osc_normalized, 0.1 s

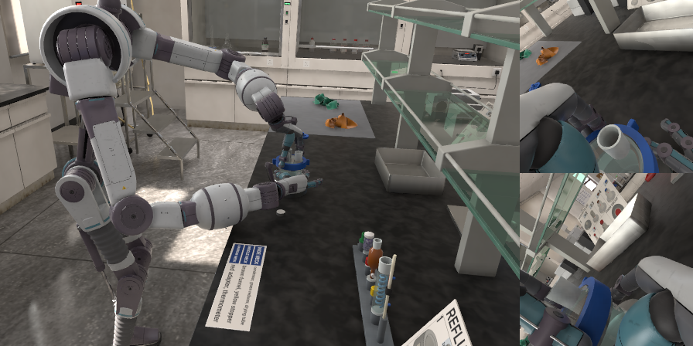R 674 16 877, 5 99 -10, 99 -6 -10, 119, tips 17 3 155, 31 112 157, 6 176 138. L 675 28 936, 4 -3 -100, -67 -75 0, 115, tips 21 15 151, 29 -123 156, 6 -119 155. Base. Camera 364 -1474 1512, 11 92 -39, 99 -11 3

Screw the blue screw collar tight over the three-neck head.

[0.000, 0.000, 0.000, 0.000, 0.000, 0.000, -0.71, -0.013, 0.032, -0.002, -0.004, -0.039, -0.003, 0.000, 0.000, 0.000, 0.000, 0.000, 0.000, 0.000, 0.000, 0.000, -0.69, 0.000, 0.000, 0.000, 0.000, 0.000, 0.000, 0.000, 0.000, 0.000, 0.000, 0.000, 0.000]
